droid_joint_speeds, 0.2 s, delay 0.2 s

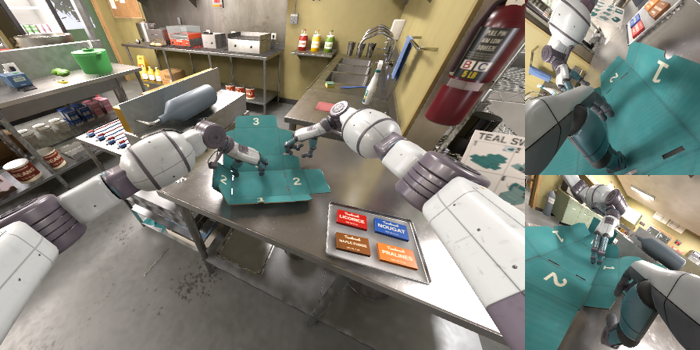R joints 96 24 -67 38 119 -78 -85, 911 -157 35, 1 24 -97, 1 97 24, 25, tips 24 27 134, 25 89 135, 8 54 93. L joints 84 36 -64 90 78 -57 -43, 804 59 24, 28 2 -96, -15 99 -3, 82, tips 21 -7 154, 30 -109 155, 6 -109 155. Torso joints 472. Base. Head 0 42. Camera 200 0 550, 75 0 -67, 0 -100 0

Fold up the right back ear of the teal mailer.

[-0.02, 0.03, -0.08, 0.25, -0.07, 0.15, 0.20, 0.79, 0.000, 0.000, 0.000, 0.000, 0.000, 0.000, 0.000, 0.000, 0.000, -0.01, 0.00, 0.00, 0.00, 0.00, 0.00, 0.00, 0.32, -0.014, 0.004, -0.003, -0.008, 0.005, -0.001, 0.000, 0.000, 0.000, 0.002, 0.000, 0.000, -0.01, 0.00, 0.00]
